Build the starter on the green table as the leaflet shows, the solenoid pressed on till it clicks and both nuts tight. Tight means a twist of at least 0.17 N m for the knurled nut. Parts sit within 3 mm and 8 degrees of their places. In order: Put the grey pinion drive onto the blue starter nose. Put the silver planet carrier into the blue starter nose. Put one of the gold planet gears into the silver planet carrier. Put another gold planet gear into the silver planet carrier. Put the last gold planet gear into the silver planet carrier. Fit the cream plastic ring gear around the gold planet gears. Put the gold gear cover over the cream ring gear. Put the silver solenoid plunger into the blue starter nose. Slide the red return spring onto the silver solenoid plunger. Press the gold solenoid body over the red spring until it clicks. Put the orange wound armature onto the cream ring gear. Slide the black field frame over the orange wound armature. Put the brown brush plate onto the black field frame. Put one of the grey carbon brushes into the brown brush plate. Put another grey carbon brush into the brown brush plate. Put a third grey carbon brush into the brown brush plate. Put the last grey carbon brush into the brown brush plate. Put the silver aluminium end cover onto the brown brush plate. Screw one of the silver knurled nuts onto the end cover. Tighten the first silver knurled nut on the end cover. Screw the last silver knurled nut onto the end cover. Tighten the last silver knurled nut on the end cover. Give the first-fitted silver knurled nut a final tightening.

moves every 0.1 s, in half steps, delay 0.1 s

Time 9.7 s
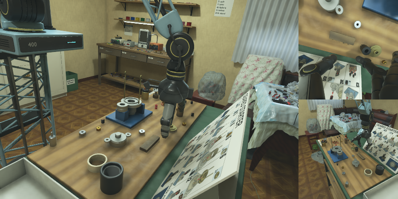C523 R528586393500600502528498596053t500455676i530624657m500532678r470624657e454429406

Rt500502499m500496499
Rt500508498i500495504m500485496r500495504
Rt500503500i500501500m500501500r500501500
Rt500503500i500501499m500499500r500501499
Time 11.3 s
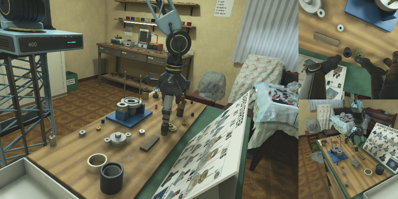C523 R528586410500600502521498598038t500468676i530624657m500529678r470624657e456426414

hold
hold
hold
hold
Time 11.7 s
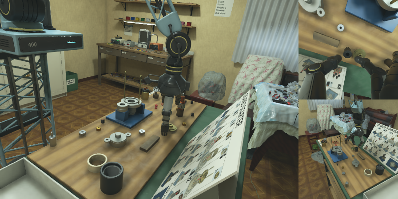C523 R528586409500600502521498598038t500468676i530624657m500529678r470624657e456426414

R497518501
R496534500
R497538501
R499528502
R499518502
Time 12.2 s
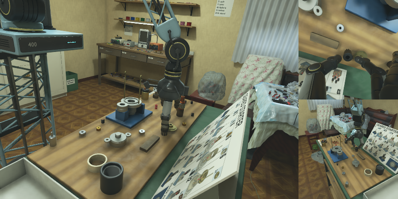C523 R528592409500600502521498598038t500468676i530624657m500529678r470624657e459429413

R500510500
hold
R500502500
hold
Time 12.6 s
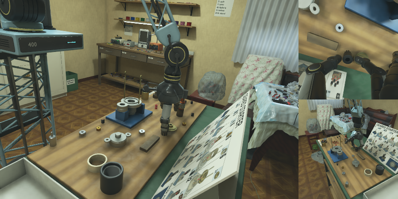C523 R528594409500600502521498598038t500468676i530624657m500529678r470624657e460431413

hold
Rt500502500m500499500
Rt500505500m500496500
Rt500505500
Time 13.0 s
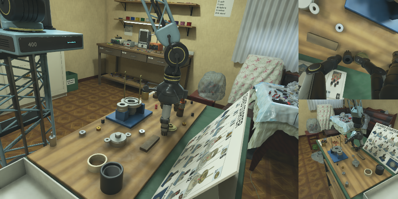C523 R528594409500600502521498598037t500469676i530624657m500529678r470624657e460431413

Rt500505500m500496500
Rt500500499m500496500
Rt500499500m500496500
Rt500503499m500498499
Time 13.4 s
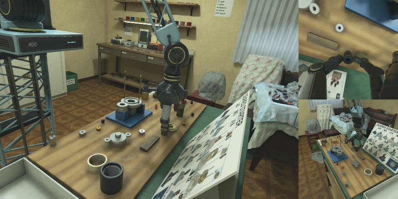C523 R528594409500600502521498598029t500472676i530624657m500525678r470624657e460431413

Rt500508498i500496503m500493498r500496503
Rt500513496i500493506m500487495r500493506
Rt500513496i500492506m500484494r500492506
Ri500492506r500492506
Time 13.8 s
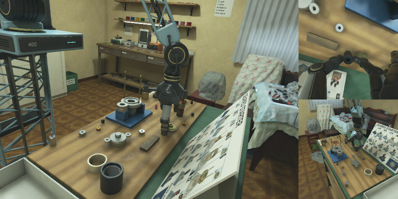C523 R528594409500600502521498598026t500474675i530620661m500524678r470620661e460431413

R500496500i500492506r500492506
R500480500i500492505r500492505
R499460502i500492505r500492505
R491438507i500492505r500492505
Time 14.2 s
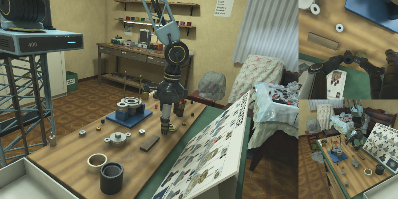C523 R528592409500600502521498598026t500475675i530610668m500523677r470610668e459430413

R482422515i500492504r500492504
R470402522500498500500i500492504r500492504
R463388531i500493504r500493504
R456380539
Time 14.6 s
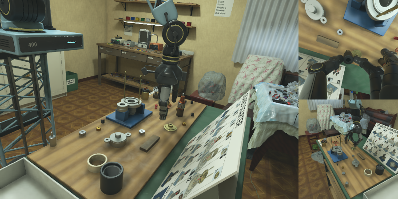C523 R524575413501600501520498598026t500475675i530601673m500523677r470601673e451419416

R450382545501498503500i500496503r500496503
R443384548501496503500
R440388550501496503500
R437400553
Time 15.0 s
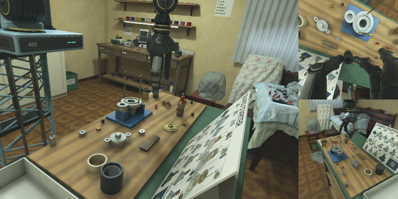C523 R513552422501600501518499598026t500475675i530596676m500523677r470596676e435401424

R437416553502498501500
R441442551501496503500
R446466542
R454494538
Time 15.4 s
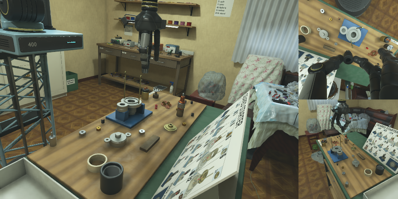C523 R501537432501600501516499599026t500475675i530596676m500523677r470596676e418388434

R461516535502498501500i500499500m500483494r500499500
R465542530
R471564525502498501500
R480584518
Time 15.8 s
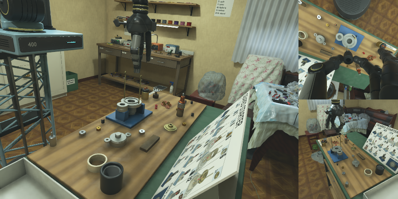C523 R493542439501600501515499599025t500475675i530595676m500523677r470595676e415385437

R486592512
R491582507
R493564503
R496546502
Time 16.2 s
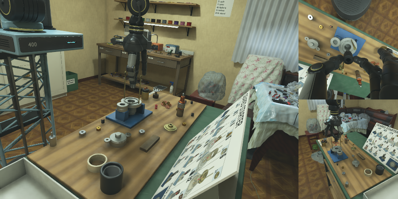C523 R490559441500600502514498599025t500475675i530595676m500523677r470595676e426392434

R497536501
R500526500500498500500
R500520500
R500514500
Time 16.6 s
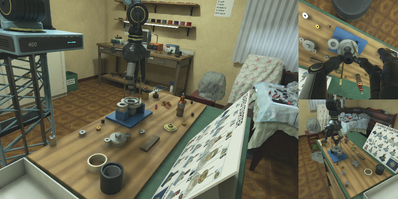C523 R490567442500600502514498599025t500475675i530595676m500523677r470595676e434397433

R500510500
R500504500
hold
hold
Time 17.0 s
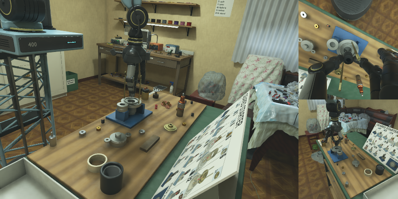C523 R490569442500600502514498599025t500475675i530595676m500523677r470595676e435398433

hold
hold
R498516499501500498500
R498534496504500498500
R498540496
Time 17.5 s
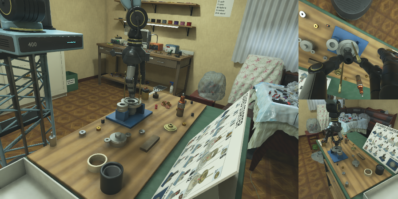C523 R490571442500600502514498599025t500475675i530595676m500523677r470595676e436398433

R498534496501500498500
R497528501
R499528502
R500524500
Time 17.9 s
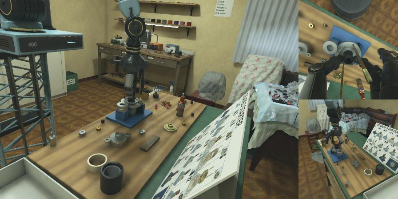C523 R489578441501600503514496599025t500475675i530595676m500523677r470595676e441403431

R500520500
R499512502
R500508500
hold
